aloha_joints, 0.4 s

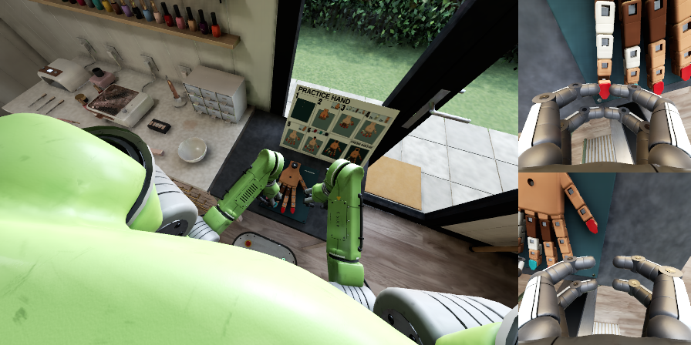R joints -16 -48 79 77 129 136 -137, 361 -114 89, 0 0 -100, 21 -98 0, 22, tips 19 -19 131, 18 19 130, -18 18 130, -18 -18 131. L joints -20 -41 63 80 132 140 -140, 314 83 33, -16 -6 -99, -29 -95 10, 11, tips 19 13 130, 18 -14 131, -18 -6 130, -18 5 130. Torso joints 698. Base. Camera 88 24 764, 41 17 -90, 38 -93 0
[-0.351, -0.715, 1.098, 1.390, 2.309, 2.451, -2.443, 0.08, 0.019, 0.013, 0.130, 0.018, -0.014, 0.131, -0.018, -0.006, 0.130, -0.018, 0.005, 0.130, -0.286, -0.845, 1.376, 1.337, 2.250, 2.378, -2.390, 0.17, 0.019, -0.019, 0.131, 0.018, 0.019, 0.130, -0.018, 0.018, 0.130, -0.018, -0.018, 0.131, 0.698, 0.000, 0.000, 0.000]

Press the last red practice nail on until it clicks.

[-0.345, -0.694, 1.087, 1.370, 2.318, 2.447, -2.446, 0.00, 0.019, 0.006, 0.126, 0.018, 0.000, 0.123, -0.018, 0.007, 0.122, -0.018, -0.007, 0.123, -0.286, -0.845, 1.376, 1.337, 2.249, 2.378, -2.390, 0.17, 0.019, -0.019, 0.130, 0.018, 0.018, 0.130, -0.018, 0.018, 0.130, -0.018, -0.018, 0.131, 0.698, 0.000, 0.000, 0.000]
